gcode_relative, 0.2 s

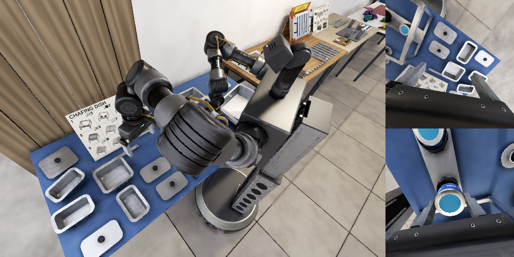R 308 -45 142, 0 -1 -100, 94 -35 0, 66. L 401 423 431, 0 0 -100, 0 100 0, 110. Base. Camera 81 664 987, 27 -56 -78, -85 -51 7

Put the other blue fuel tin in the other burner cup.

T1 G91 G1 X-3.9 Y3.2 Z-8.8 A0.3 B0.3 C1.1 S52.7
